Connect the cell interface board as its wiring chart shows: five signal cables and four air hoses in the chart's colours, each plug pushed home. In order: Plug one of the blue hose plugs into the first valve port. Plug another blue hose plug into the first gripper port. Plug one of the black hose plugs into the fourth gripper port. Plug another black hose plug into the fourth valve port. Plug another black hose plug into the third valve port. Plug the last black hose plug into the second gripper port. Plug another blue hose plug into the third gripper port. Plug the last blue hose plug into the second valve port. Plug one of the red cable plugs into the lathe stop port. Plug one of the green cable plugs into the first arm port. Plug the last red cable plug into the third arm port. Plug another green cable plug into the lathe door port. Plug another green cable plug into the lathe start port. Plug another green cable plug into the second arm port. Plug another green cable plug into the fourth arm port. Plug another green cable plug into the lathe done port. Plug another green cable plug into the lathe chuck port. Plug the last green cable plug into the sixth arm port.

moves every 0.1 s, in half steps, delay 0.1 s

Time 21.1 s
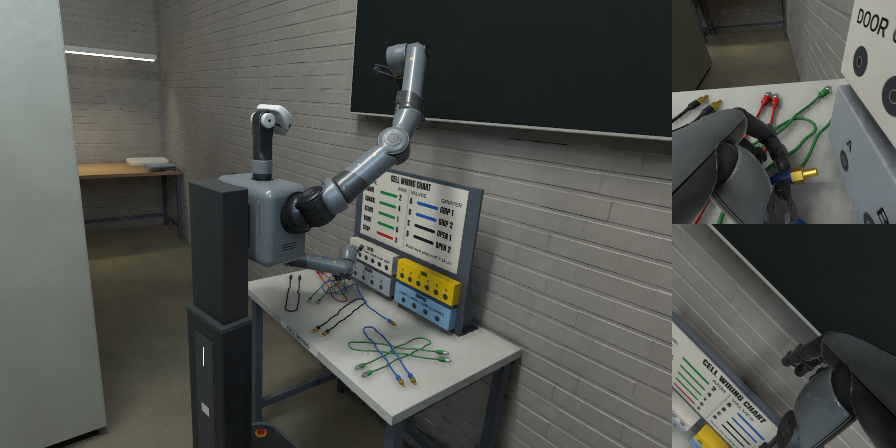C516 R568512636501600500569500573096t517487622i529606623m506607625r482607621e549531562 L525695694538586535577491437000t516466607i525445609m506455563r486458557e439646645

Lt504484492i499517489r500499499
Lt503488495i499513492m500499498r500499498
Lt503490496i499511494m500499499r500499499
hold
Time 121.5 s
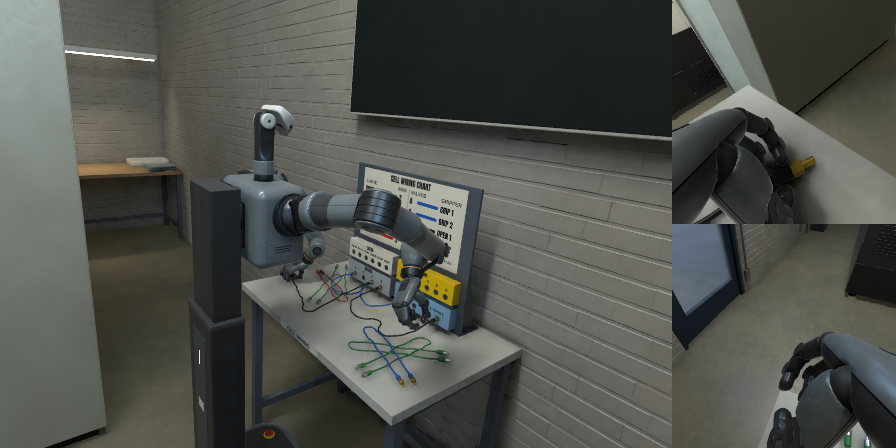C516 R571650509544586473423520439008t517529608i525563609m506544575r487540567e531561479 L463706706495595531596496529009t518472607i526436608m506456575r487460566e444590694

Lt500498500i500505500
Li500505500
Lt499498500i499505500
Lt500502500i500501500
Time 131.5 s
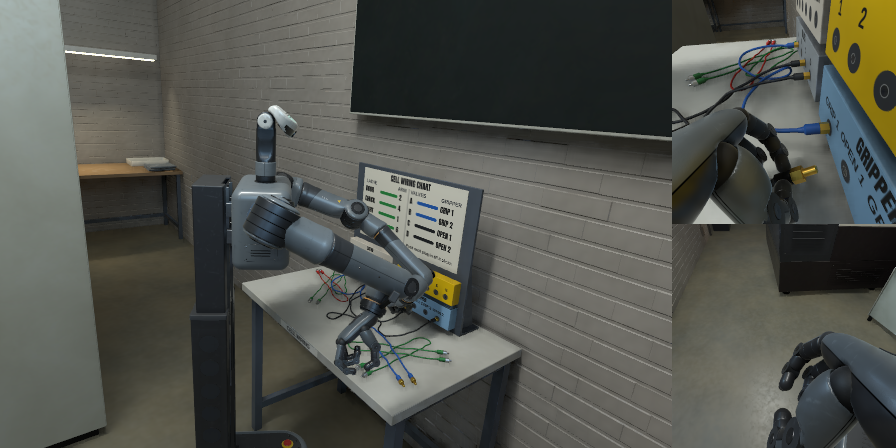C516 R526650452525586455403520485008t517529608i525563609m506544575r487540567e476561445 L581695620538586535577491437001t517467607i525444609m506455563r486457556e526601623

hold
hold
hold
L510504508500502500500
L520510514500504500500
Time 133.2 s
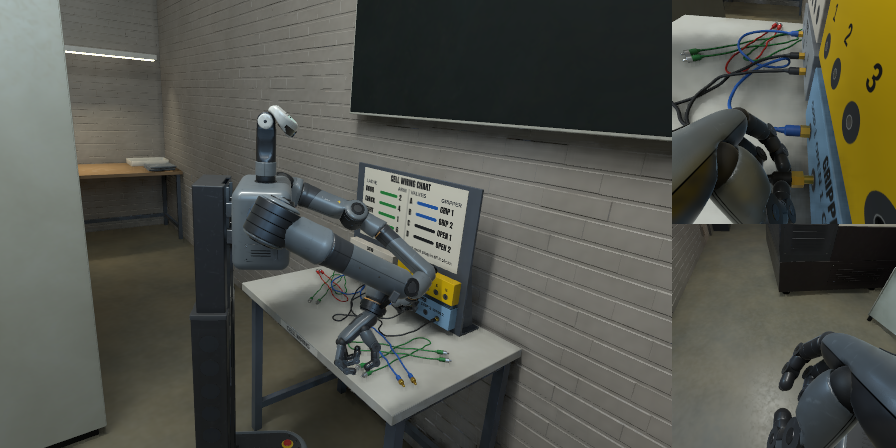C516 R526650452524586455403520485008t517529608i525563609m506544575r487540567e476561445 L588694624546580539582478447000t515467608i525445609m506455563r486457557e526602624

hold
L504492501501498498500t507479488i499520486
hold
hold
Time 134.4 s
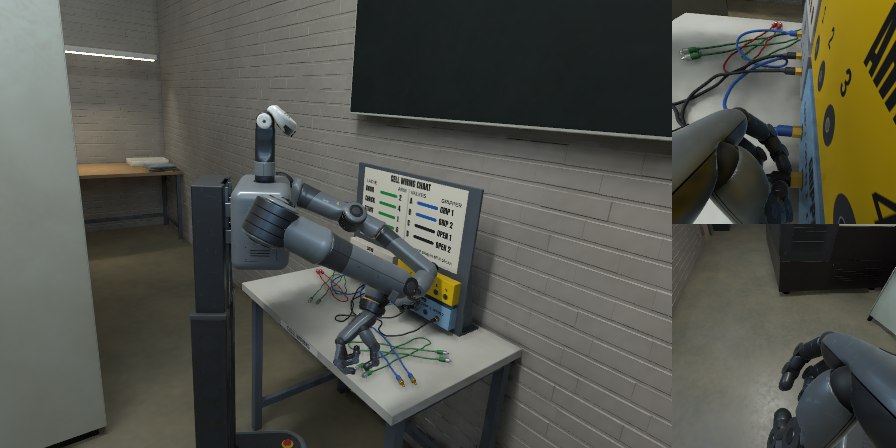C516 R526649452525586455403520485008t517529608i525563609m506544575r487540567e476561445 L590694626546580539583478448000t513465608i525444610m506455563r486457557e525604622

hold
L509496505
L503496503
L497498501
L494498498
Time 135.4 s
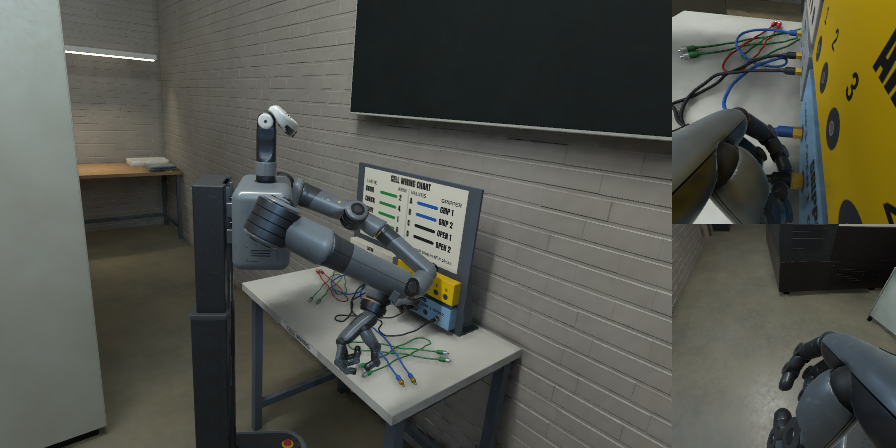C516 R526650453524586455403520485008t517529608i525563609m506544575r487540567e476561445 L590694626547579539582477448000t512465609i525445611m506455563r486457557e526602624

Lt505501498i501496497m500500506r500503507
Lt504506499i501491498m500501508r500500507
Lt505506499i501491498m500501507r500500507
Li501494500r500500506
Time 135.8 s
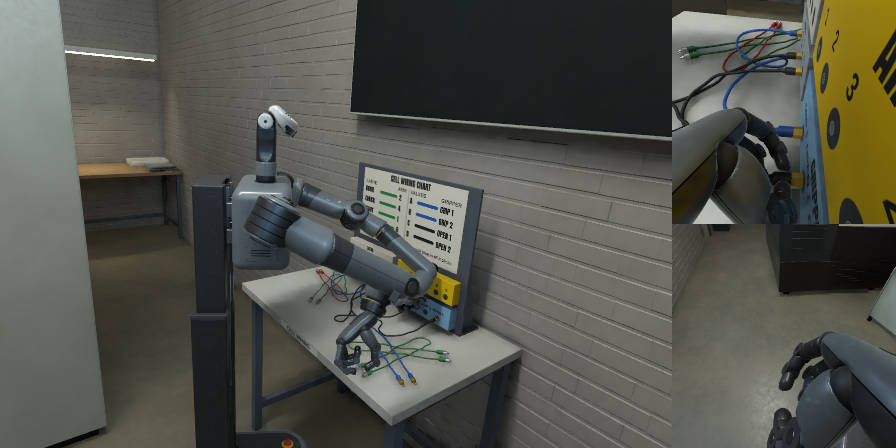C516 R526650452524586455403520485008t517529608i525563609m506544575r487540567e476561445 L590693626547579539582477448004t516469607i525439609m506456571r487459564e526602624

Lt500501500i500498500r500501505
hold
Li500501500
hold
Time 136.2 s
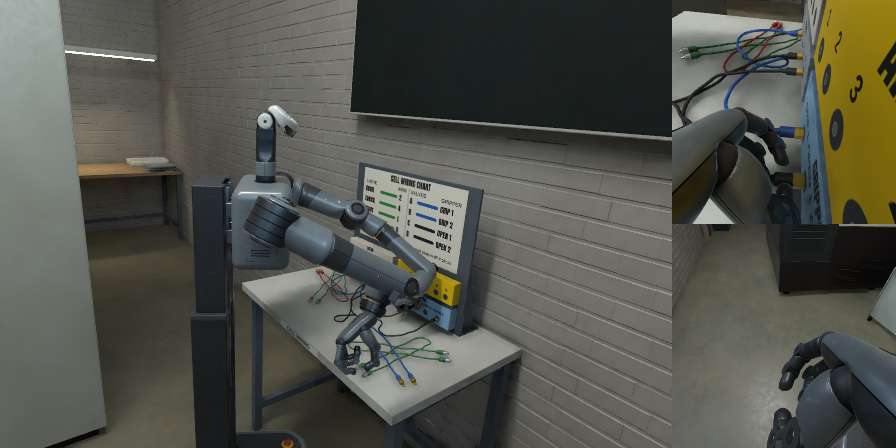C516 R526650452524586455403520485008t517529608i525563609m506544575r487540567e476561445 L589693625547579539582477448008t517471607i526436608m506457574r487460569e526602624

L498498499r500500499
hold
L498490499
L494480498r500500499
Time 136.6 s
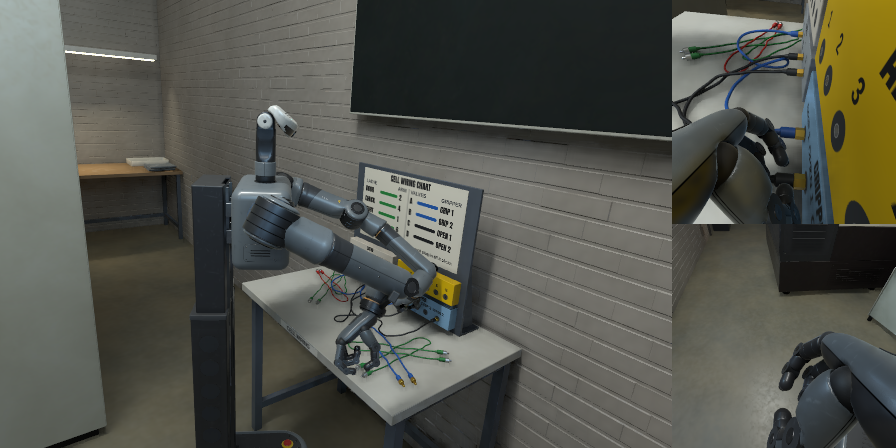C516 R526650452525586455403520485008t517529608i525563609m506544575r487540567e476561445 L589693625547579539582477448008t517471607i525436608m506457574r487460568e526601624

L485466490
L473454481
L460450472r500500499
L443452459
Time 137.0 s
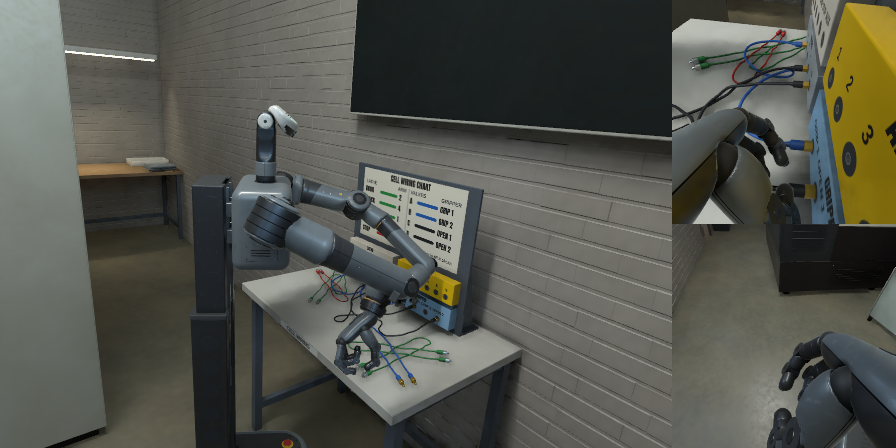C516 R526650452524586455403520485008t517529608i525563609m506544575r487540567e476561445 L585685622548579539582476448008t517471607i525436608m506457574r487460567e528594628

L431450467501496498500
L425444495502490494500
L429440528503486493500
L437438557504482491500
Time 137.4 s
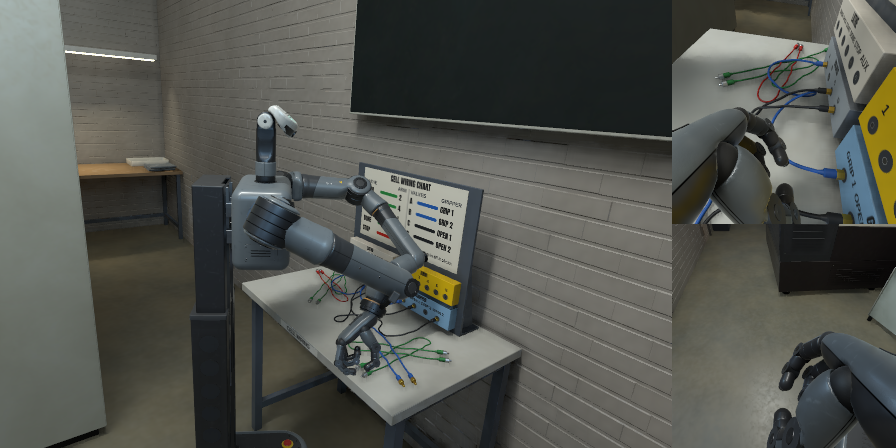C516 R526650452524586455403520485008t517529608i525563609m506544575r487540567e476561445 L570673618549577541583474451008t517471607i525436608m506457574r487460567e528581635

L443440577502480488500e473432571
L448444585502478488500
L447448587502478490500
L445452588500478494500
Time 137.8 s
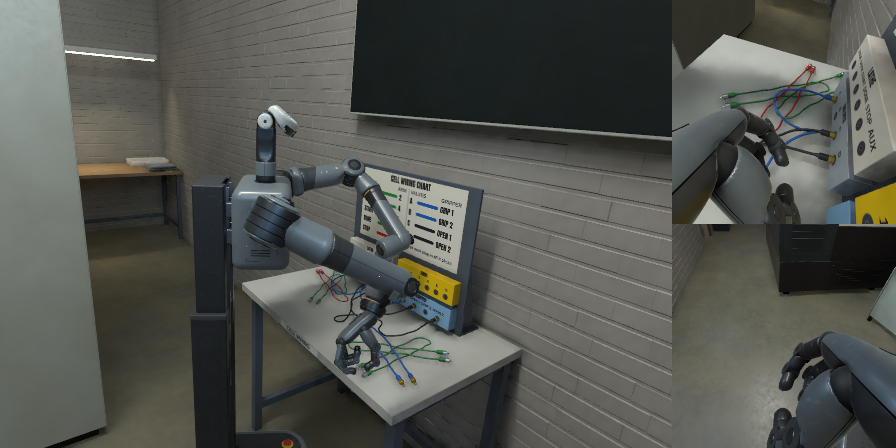C516 R526650453524586455403520485008t517529608i525563609m506544575r487540567e476561445 L558660635549572549586467462008t517471607i525436608m506457574r487460567e522566651

L442458589497476497500
L437466591494476500500
L433474590490476505500
L431480589488476508500
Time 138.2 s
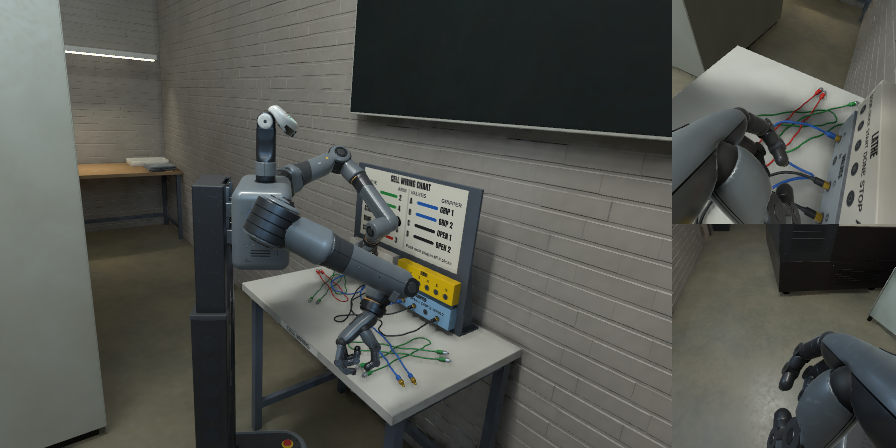C516 R526650452524586455403520485008t517529608i525563609m506544575r487540567e476561445 L544652654542573554591464478008t517471607i525436608m506457574r487460567e508557669

L429486589485476511500
L428492586482476514500
L434496577482478514500e401514552
L444498566485482511500
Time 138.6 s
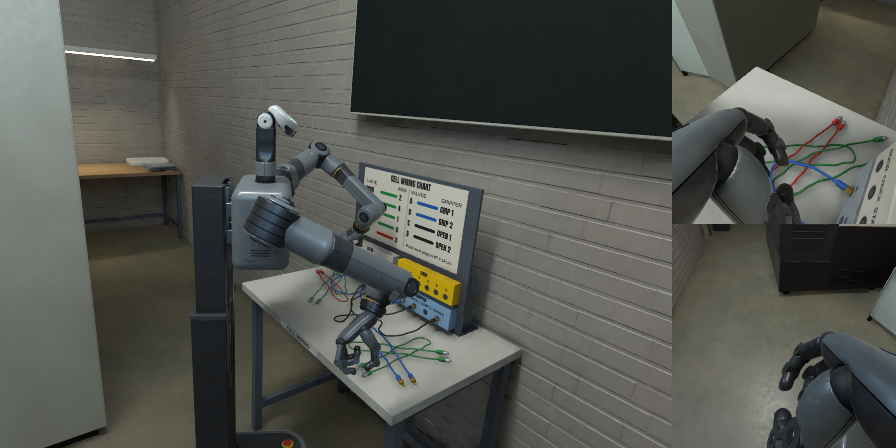C516 R526650452525586455403520485008t517529608i525563609m506544575r487540567e476561445 L529650673526583550595470499008t517471607i525436608m506457574r487460567e487556685

L464498544491488507500
L485498518
L497498501501498503500
hold
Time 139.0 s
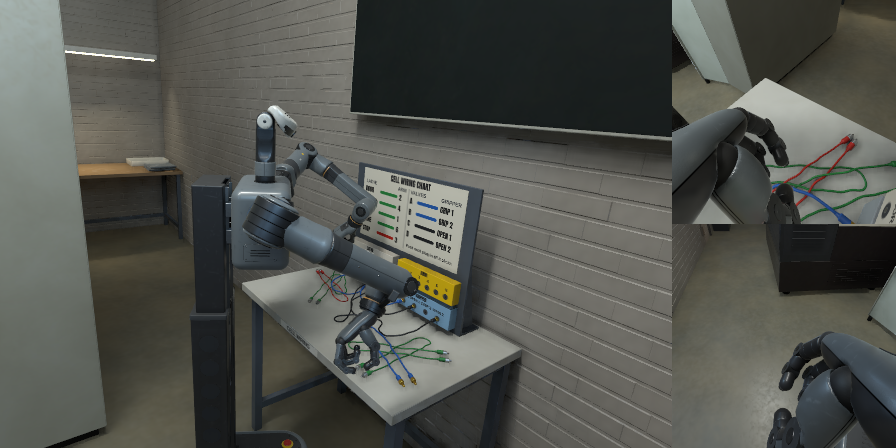C516 R526649453525586455403520485008t517529608i525563609m506544575r487540567e476561445 L522649681520587546596474507008t517471607i525436608m506457574r487460567e474558690

hold
B500500504
B500500514
B500500529
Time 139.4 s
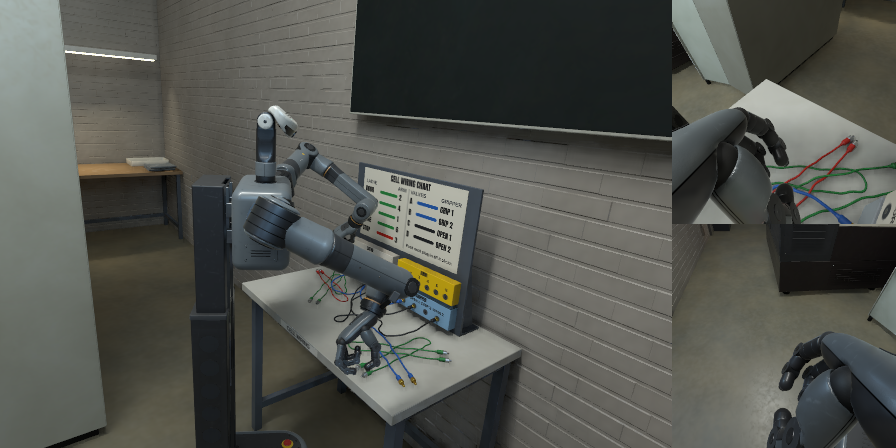C516 R527650453525586455403520484008t517529608i525563609m506544575r487540567e476561445 L521649681518587547597475508008t517471607i525436608m506457574r487460567e474558690

R501500503 L499502502 B500500544
L499502504 B500500557
R502498505 B500500565
L497500503 B500500570
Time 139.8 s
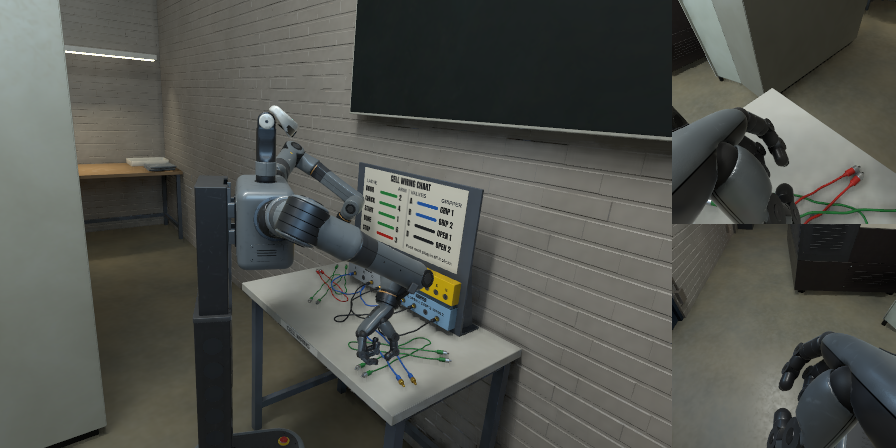C516 R542650466531586459406520471008t517529608i525563609m506544575r487540567e491561450 L504649691512586549594475521008t517471607i525436608m506457574r487460567e459558693

B500500573
B500500573
B500500569
B500500561
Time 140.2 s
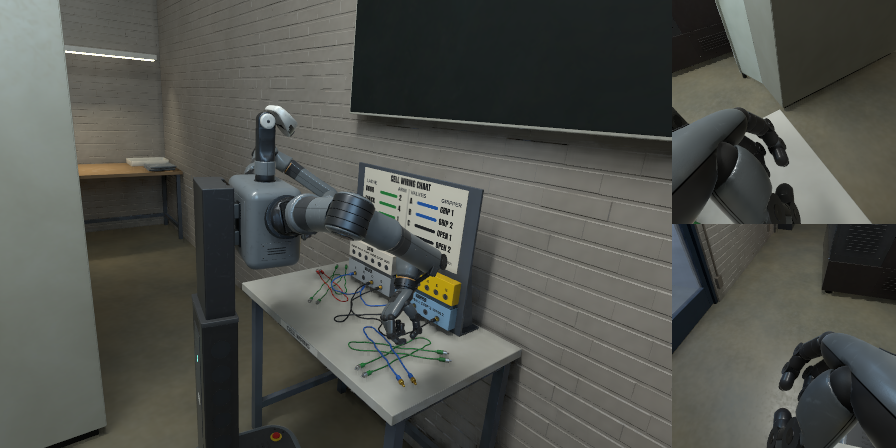C516 R561649491539586466415520451008t517529608i525563609m506544575r487540567e515561464 L475649702501587550588475541008t517471607i525436608m506457574r487460567e431558694

B500500551
R499500497 B500500538
B500500524
L503498497 B500500509
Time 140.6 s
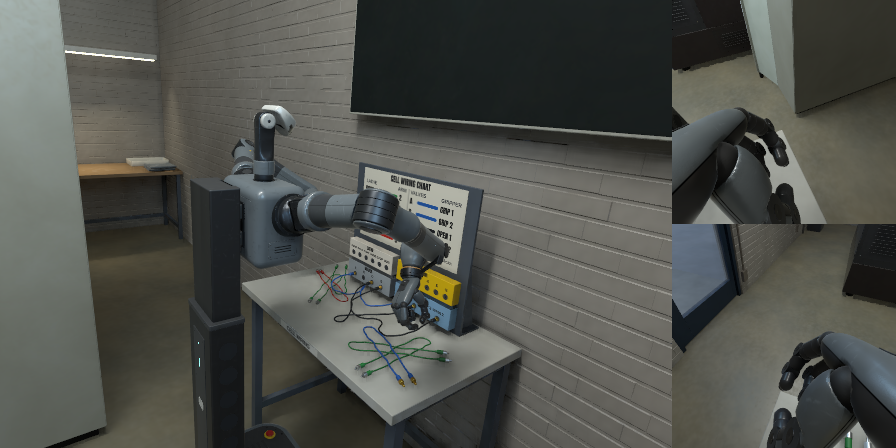C516 R571649509544586472423520440008t517529608i525563609m506544575r487540567e530561477 L456649706494587550581475553008t517471607i525436608m506457574r487460567e411558691

R500502496 L505498498
hold
R501500498
hold
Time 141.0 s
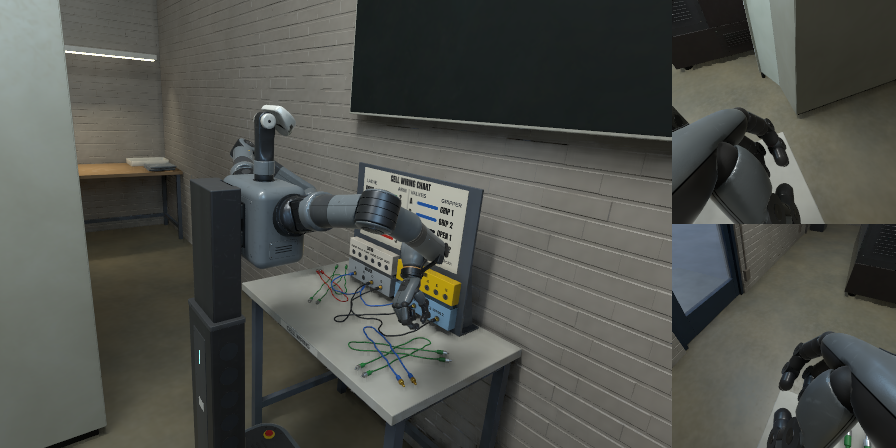C516 R571650509544586472423520439008t517529608i525563609m506544575r487540567e531561479 L455649706493586550580475554008t517471607i525436608m506457574r487460567e409558691

hold
hold
hold
R504524517502508505500t500497500i500503500
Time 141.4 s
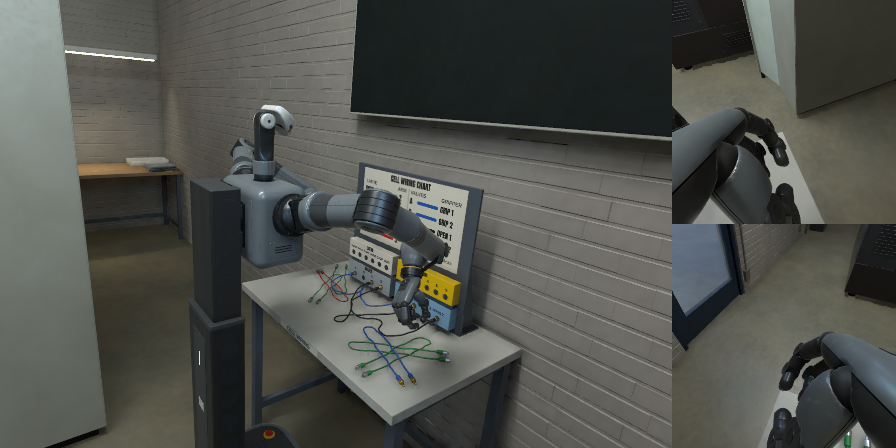C516 R571649509544586472423520439008t517529608i525563609m506544575r487540567e531561478 L455649706494587550580475554008t517471607i525436608m506457574r487460567e409558691

R505550536505518510500i500504500
R509572555505524515500
R513584567506528517500
R511592571509530521500e575546584
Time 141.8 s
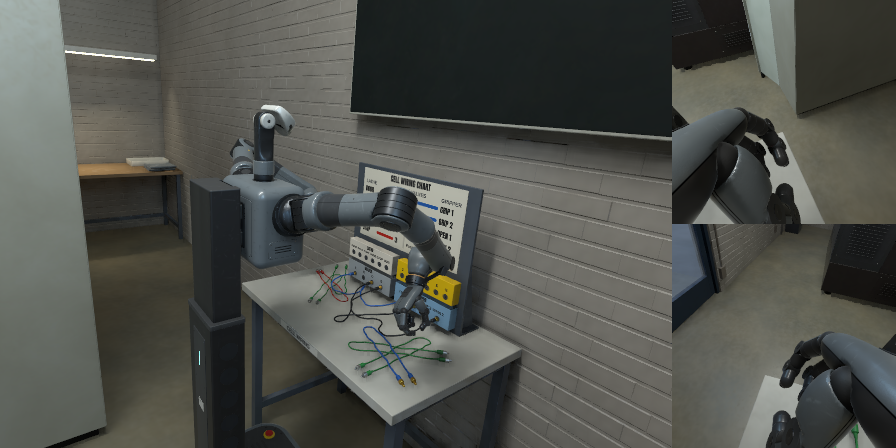C516 R572661518532590469414514451013t517526608i526567609m506544575r487540567e543562488 L455649706494586550580475554008t517471607i525436608m506457574r487460567e409558691

R509592566512530520500
R505592553511526515500
R506588541509520510500
R502574522507510505500
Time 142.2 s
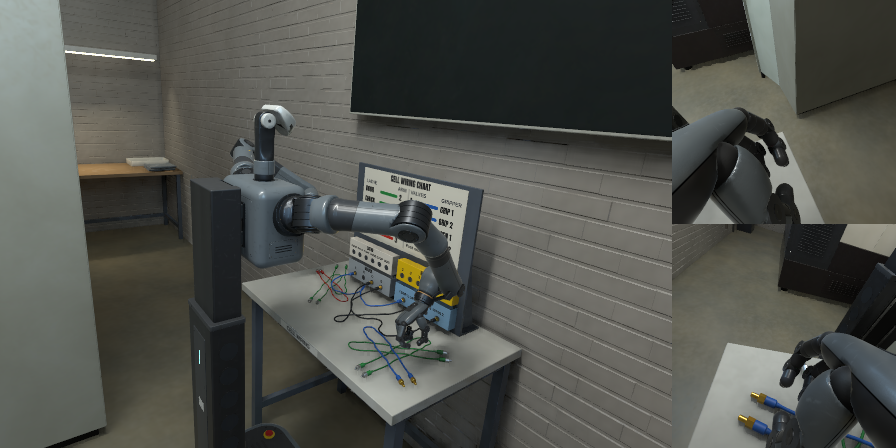C516 R574682531514594470404505471013t517526608i526567609m506544575r487540567e557574506 L455649706494586550580475554008t517471607i525436608m506457574r487460567e409558691

R502556507
R500530500503500499500
hold
hold
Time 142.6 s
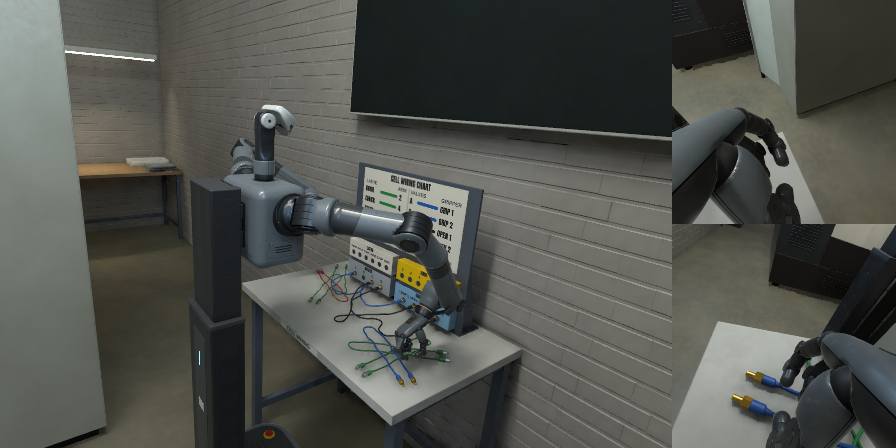C516 R574692533512595471404504474013t517526608i526567609m506544575r487540567e559582512 L455649706494587550580475554008t517471607i525436608m506457574r487460567e409558691

hold
hold
hold
hold
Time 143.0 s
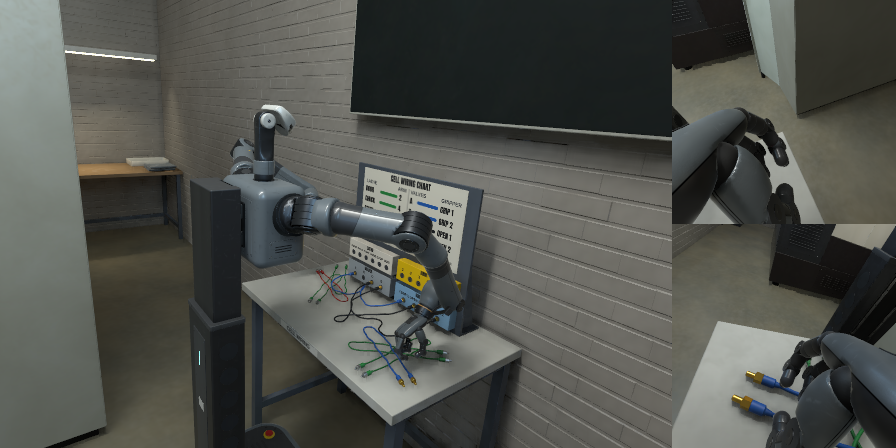C516 R574692533512595472404504474013t517526608i526567609m506544575r487540567e559582511 L455649706494586550580475554008t517471607i525436608m506457574r487460567e409558691

R500500500
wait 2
R504520484495498513500
R507542471493496523500
R506548472494498521500
R505542482497498514500
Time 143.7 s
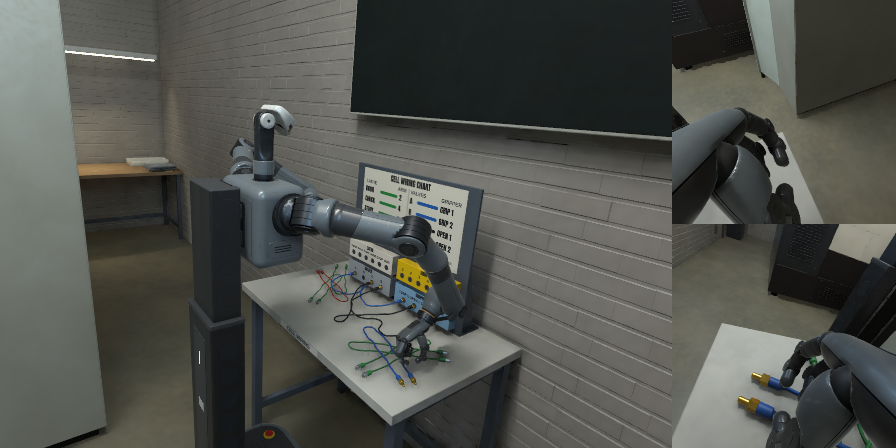C516 R575696530504595469404495472013t517526608i526567609m506544575r487540567e560588515 L455649706494587550580475554008t517471607i525436608m506457574r487460567e409558691

R501536492
R498530499
R497516501
hold
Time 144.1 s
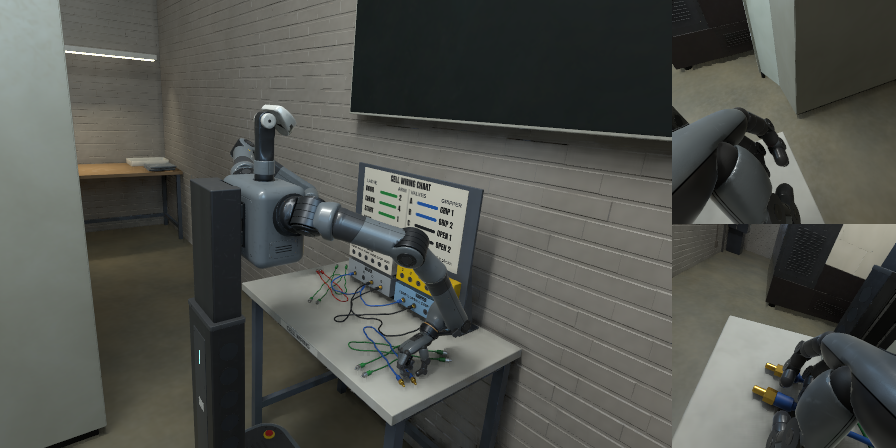C516 R575704527498595468405488472013t517526608i526567609m506544575r487540567e560596519 L455649706494586550580475554008t517471607i525436608m506457574r487460567e409558691

hold
hold
hold
R502498501501500496500t500505500i499495500
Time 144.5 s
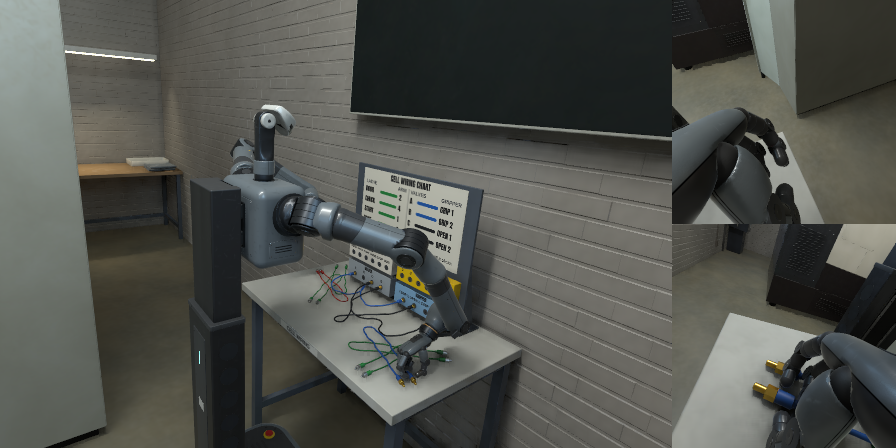C516 R575705527498595468405489472013t517526608i526567609m506544575r487540567e560596519 L455649706493586550580475554008t517471607i525436608m506457574r487460567e409558691

R504498501500500494500
R504498501501500492500i499495500
R502500501503500493500i499495500
R502500501503500493500i499495500
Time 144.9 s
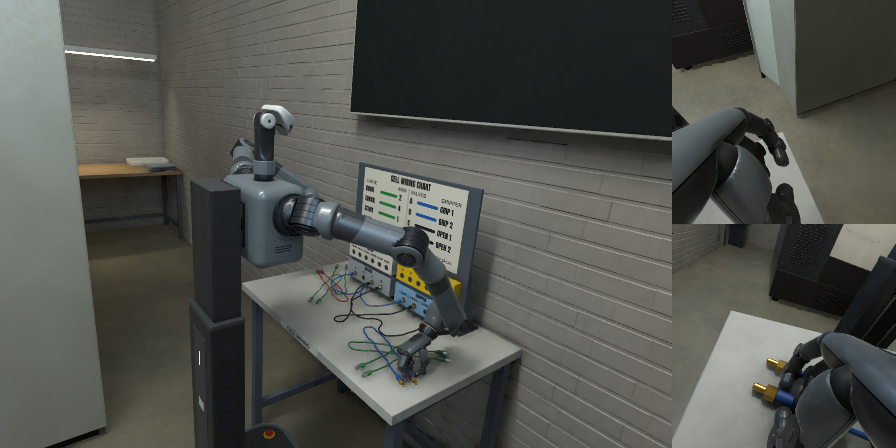C516 R576704528503595468404493472006t517531608i525562609m506544575r487540567e560595518 L455649706493587550580475554008t517471607i525436608m506457574r487460567e409558691

R502502501503500493500t500501500i499495500
R504502500503500493500t500502500i499495500
R504500500503500493500t500504500i499495500
R502500501503500493500t501503498i500497498
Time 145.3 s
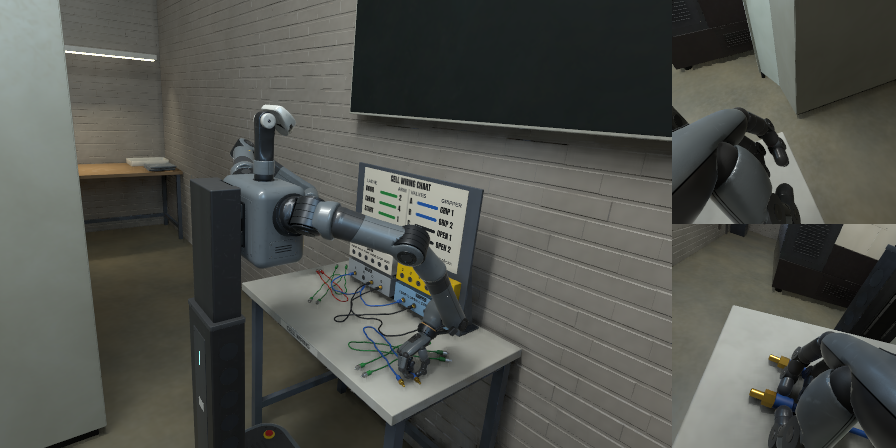C516 R576705528508595470404499471002t517532608i525556610m506544575r487540567e560593516 L455649706493586550580475554008t517471607i525436608m506457574r487460567e410558691

R502502501503500493500t502510494i499491493m500500497r500500497
Rt503517490i499485488
Rt503518490i499483488m500500497r500500497
Rt504518491i499483489m500500497r500500497
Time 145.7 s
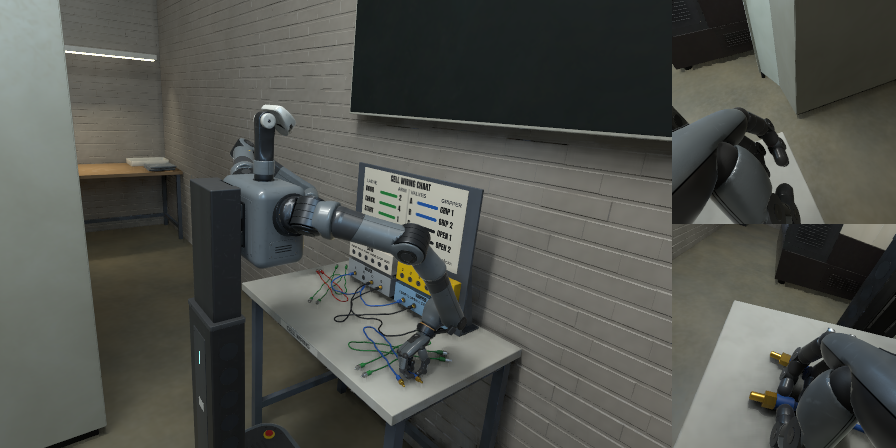C516 R577705528512595472404504471000t517533607i525555609m506544572r487540564e560592515 L455649706493586550580475554008t517471607i525436608m506457574r487460567e410558691

Rt503513494i499487492m500500497r500500497
Rt502509497i499491495m500500497r500500497
Rt502509496m500500497r500500497
Rm500500497
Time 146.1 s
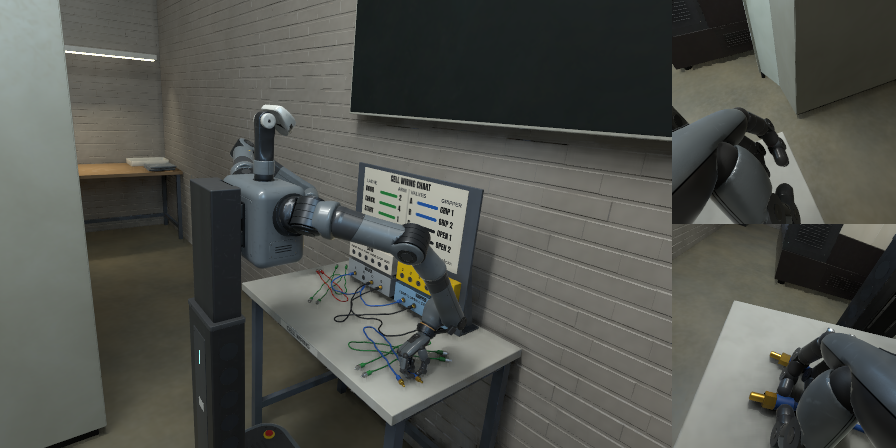C516 R577705528512595472404504471000t516533608i525555609m506544569r487541561e560592515 L455649706494586550580475554008t517471607i525436608m506457574r487460567e410558691

Rm500500497r500501497
hold
Rm500500497
Rm500501498r500501499
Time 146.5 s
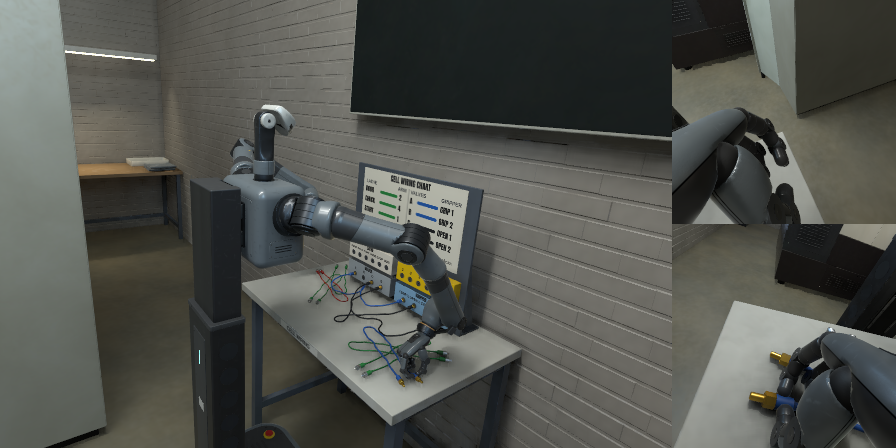C516 R577705528512595472404504471000t516533608i525555609m506544565r487541557e560592515 L455649706494586550580475554008t517471607i525436608m506457574r487460567e409558691

hold
hold
R500480500e503480499
R500456500
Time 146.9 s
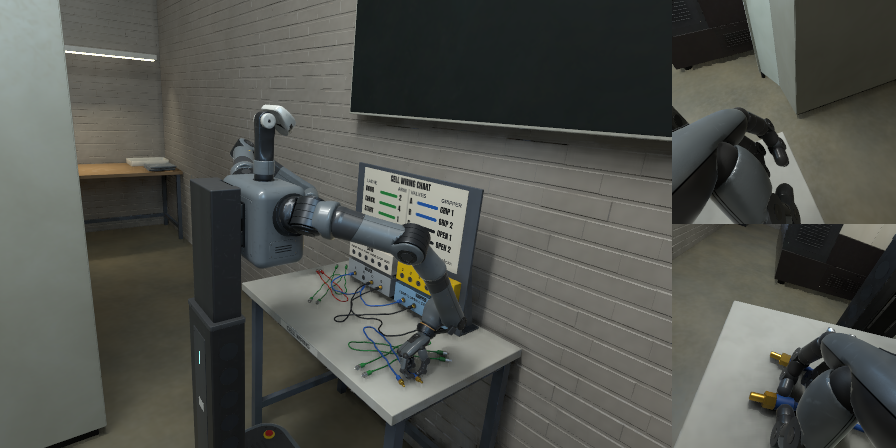C516 R577705528512595472404504471000t516533608i525555609m506545564r486542557e560592515 L455649706493586550580475554008t517471607i525436608m506457574r487460567e409558691

R500434500t503510496i499490494
R499422502498498499500t502509496i499491494
R501416513499492497500t502510495i499490493
R501414526499484497500t503512495i499488492
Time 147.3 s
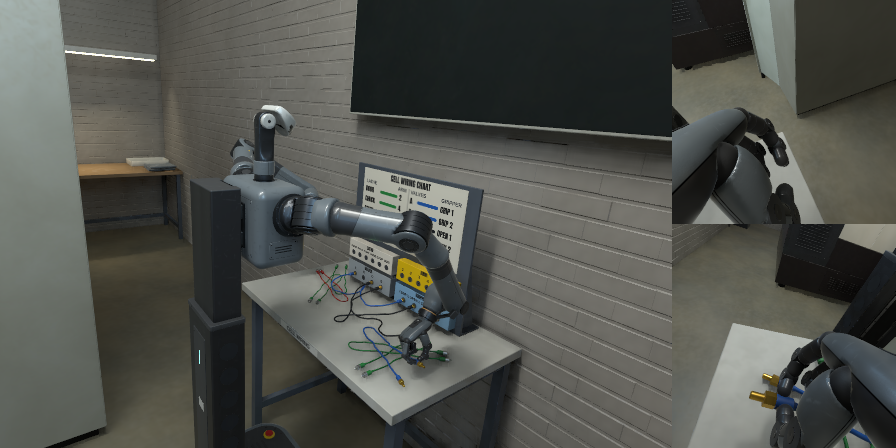C516 R577690528513595472405505470000t517533608i525555609m506545564r486542557e559582510 L455649706493586550580475554008t517471607i525436608m506457574r487460567e409558691

R502416546496472499500t503514494i499486491
R502422563495460496500t504516492i499485489
R502430574493452495500t504517491i499483488
R502438578493448495500t504519490i498482486
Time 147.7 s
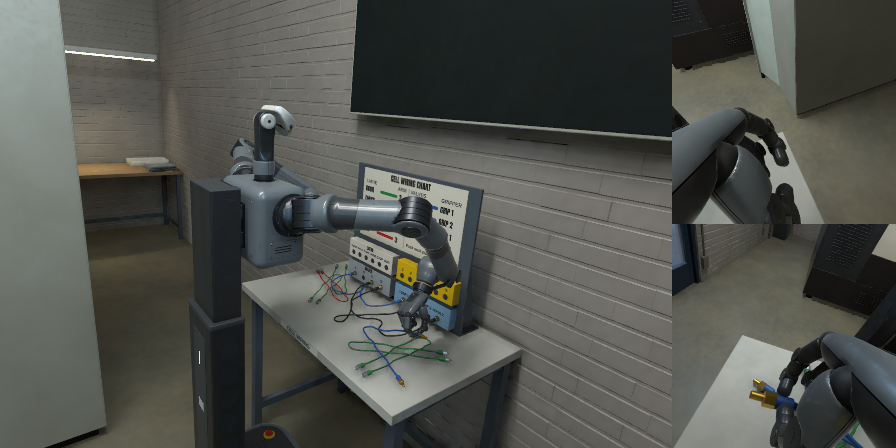C516 R578672539523594475415507448000t517533608i525555610m506545564r486542557e558572510 L455649706493586550580475554008t517471607i525436608m506457574r487460567e409558691

R501448580496448494500e511470556
R501458580496448494500t504517491i499483487e510474557
R501470580496448494500t503513494i499487491m500500499r500501499e509484559
R501484580497448492500t502508496i499491493
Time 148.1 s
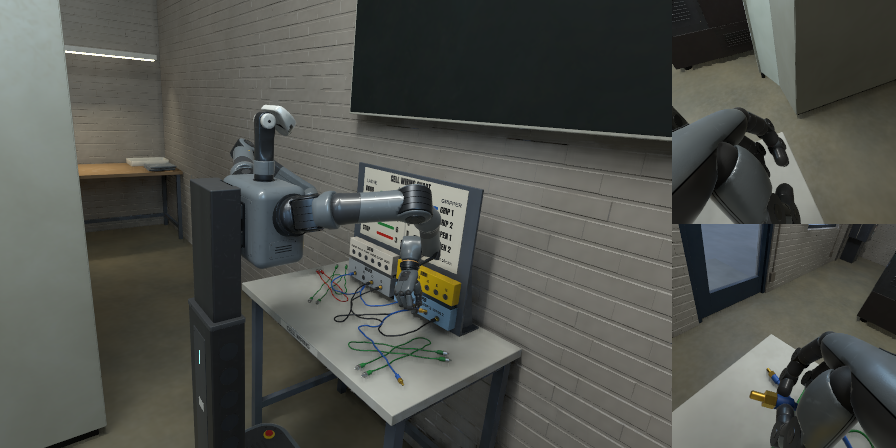C516 R579661557535592483442507419000t516534608i525555609m506545564r486542557e560565521 L455649706493586550580475554008t517471607i525436608m506457574r487460567e409558691

R502498578498446493500t503508496
R502510578500446494500
R502524578501448492500i499491494
R502536578501448492500t503511496i499489493
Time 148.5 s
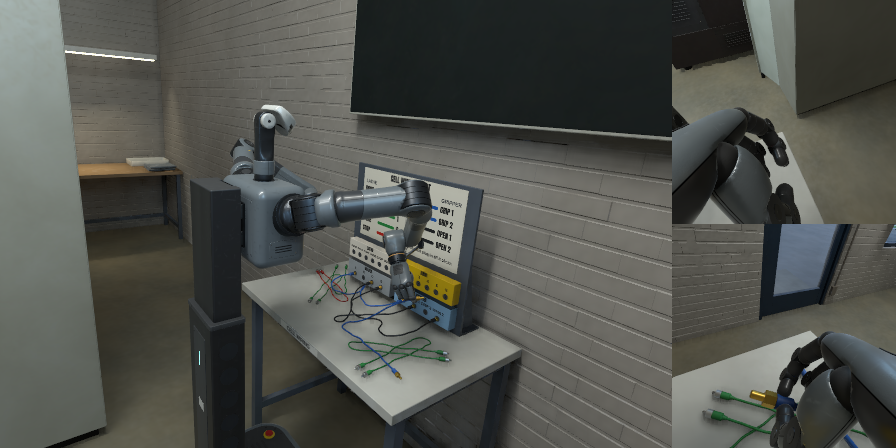C516 R580662575544590498479508402000t517533607i525555609m506545563r486543556e562565534 L455649706493586550580475554008t517471607i525436608m506457574r487460567e409558691

R502546578501446492500t503513494i499487491m500500501
R505552577503448493500t503515493i499486490
R509558572503452493500t504516492i499484488r500500501
R513562565502460494500t504518491i499482487
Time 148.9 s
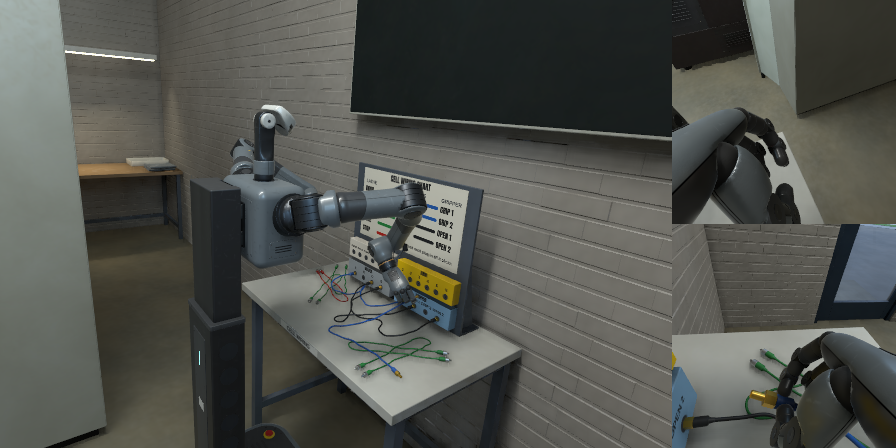C516 R581672593546587517519509402000t517533607i525555609m506545563r486543556e561569548 L455649706494586550580475554008t517471607i525436608m506457574r487460567e409558691

R519564550503472497500t504519490i498482486
R524564537503484497500
R526564527
R526560521500498500500
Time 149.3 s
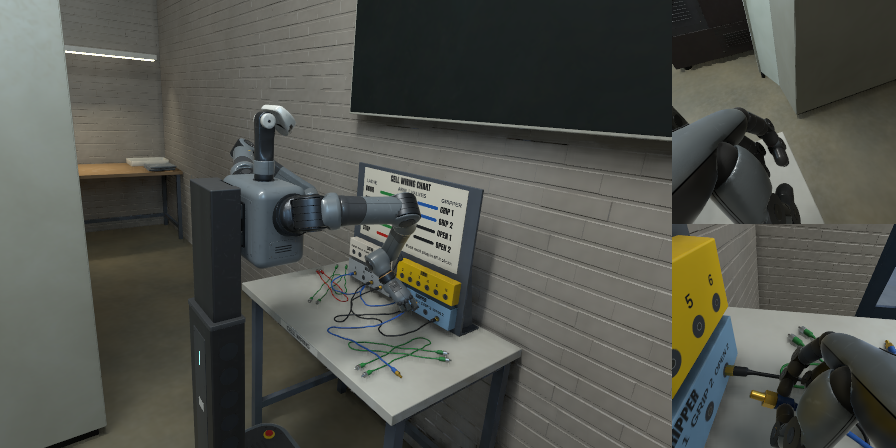C516 R586686604545586526537509407000t517533608i525555609m506545564r486543557e560579558 L455649706494586550580475554008t517471607i525436608m506457574r487460567e409558691

R522550515
R518538509
R509520504
Rt504517491i499483487
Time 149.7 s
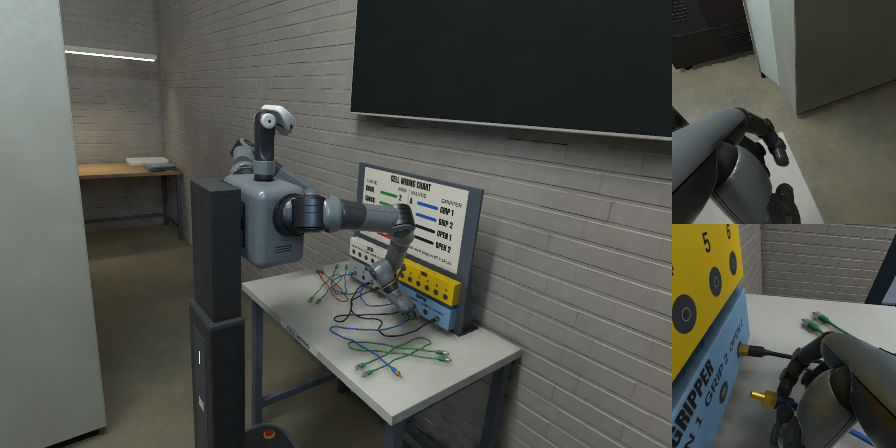C516 R590695607545586526537508408000t517533608i525555609m506545564r486543557e558589562 L455649706494587550580475554008t517471607i525436608m506457574r487460567e409558691

R501500498t504515493i499484489m500500499r500500499
Rt503511495i499488492
Rt503508497i499490494
hold
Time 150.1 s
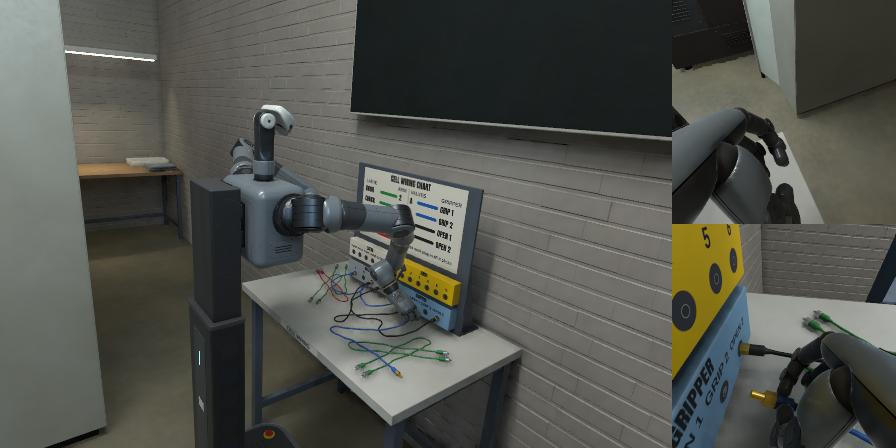C516 R590696607545586526537508408000t517533608i525555609m506545563r486543556e558589563 L455649706494586550580475554008t517471607i525436608m506457574r487460567e409558691

R502500501i499490493
R510502506500498500500
R522506510499496502500
R525506512499494502500
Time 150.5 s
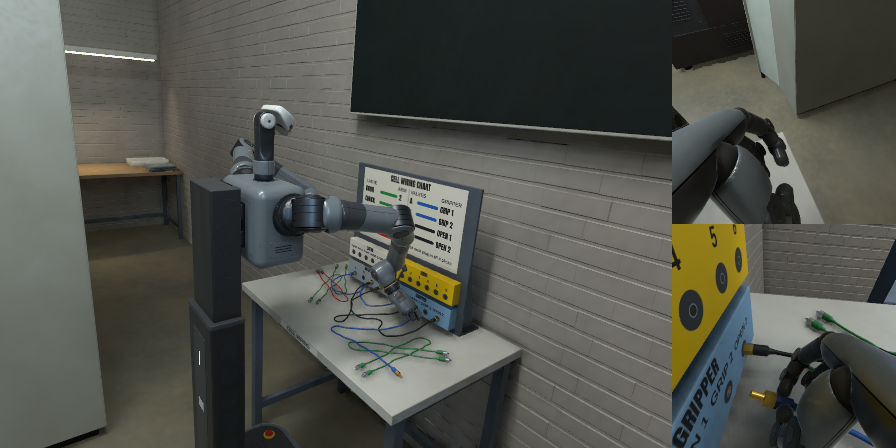C516 R592696608544586526538508408000t517533608i525555609m506545563r486543556e557590563 L455649706494586550580475554008t517471607i525436608m506457574r487460567e409558691

R523504513
R517500511498498499500
R513498509501500498500
R508494507507506498500
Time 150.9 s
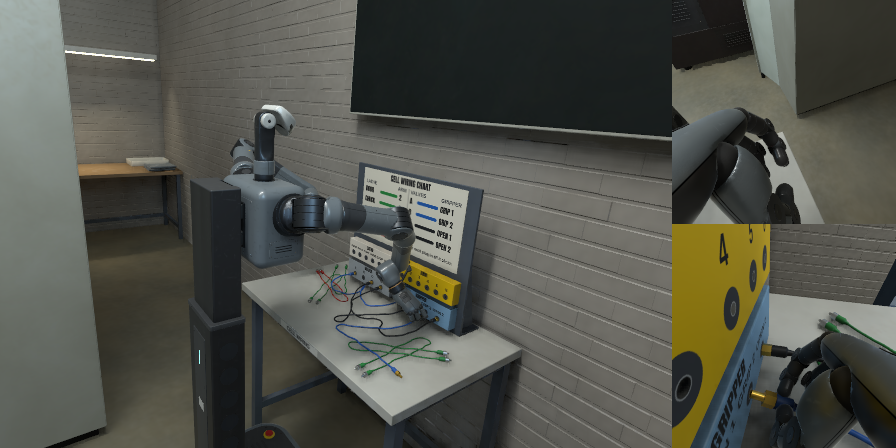C516 R597697611543586526540508409000t517533608i525555609m506545563r486543556e557591564 L455649706494586550580475554008t517471607i525436608m506457574r487460567e409558691

R505492504512512496500t502510496m500500501r500500501
R505488504515514495500t503512495i499488491
R505486504515514495500t504514494i499486490
R505484504514514497500t505516492i499485489
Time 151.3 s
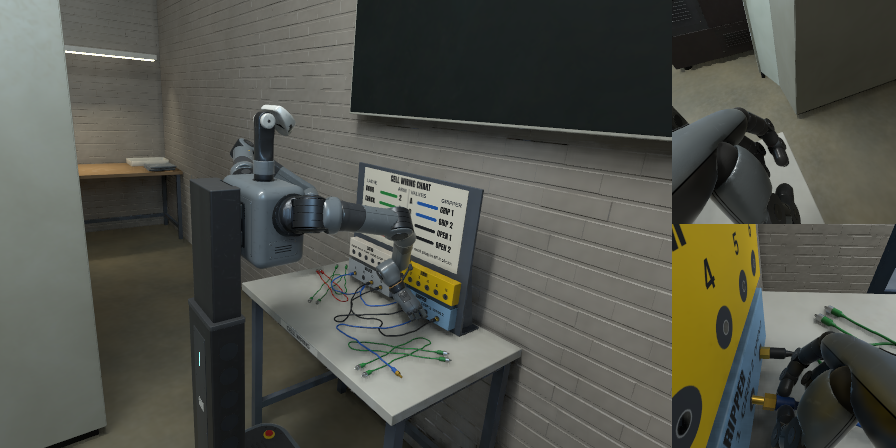C516 R597695611547583530533515407000t515533608i525555609m506545563r486543557e557591563 L455649706494586550580475554008t517471607i525436608m506457574r487460567e409558691

R505484504514514497500t506518491i499483488
R503486503510510497500t506521488i499481487
R504490501505504498500
Rt507521488i499480486
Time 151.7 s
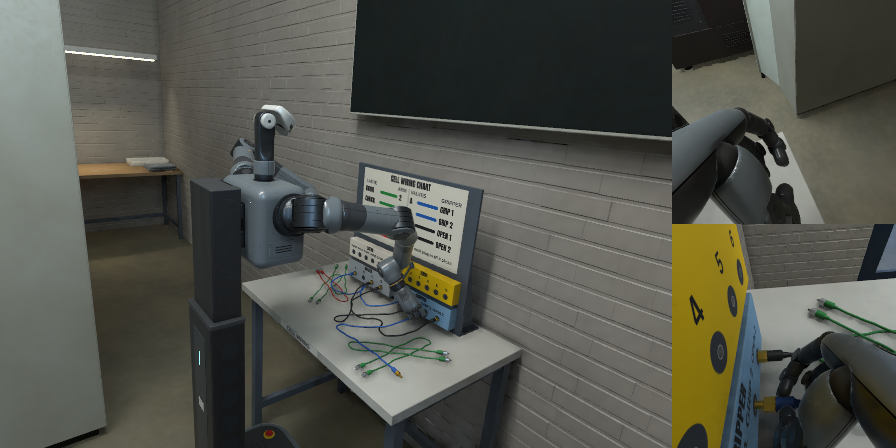C516 R597694611551580532525521406000t513534608i525555610m506545564r486543557e558590562 L455649706493586550580475554008t517471607i525436608m506457574r487460567e409558691

Rt507522487
hold
hold
hold
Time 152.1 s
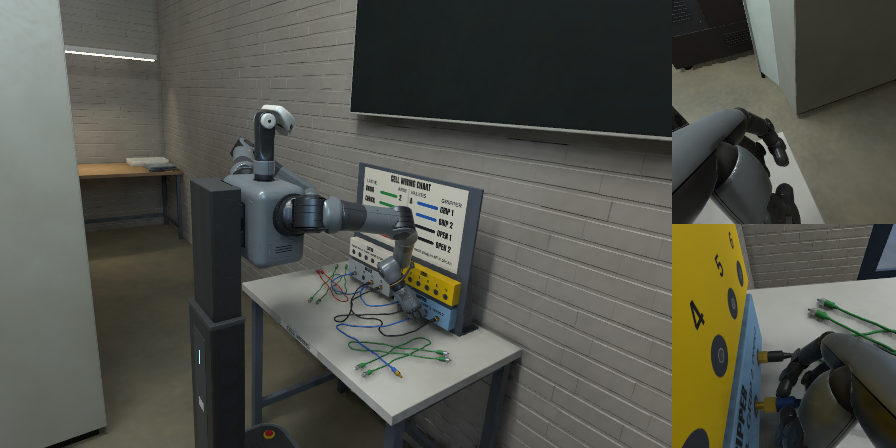C516 R597694611551580532525522406000t513534608i525554610m506545564r486543557e558590561 L455649706493586550580475554008t517471607i525436608m506457574r487460567e409558691

hold
R501494503
Rt508522487i498479485
R503494503
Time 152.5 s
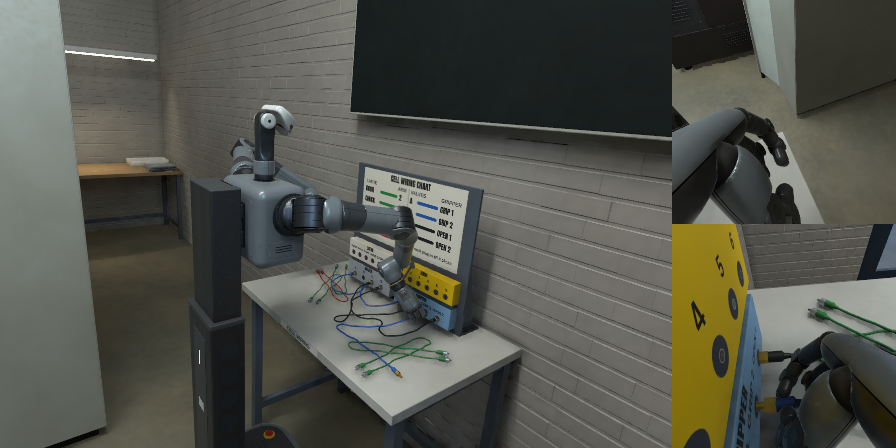C516 R597694611551580532525522406000t512534608i525554610m506545564r486543557e558590561 L455649706493586550580475554008t517471607i525436608m506457574r487460567e409558691

R506494507
R511494511
R514496514
R515494517
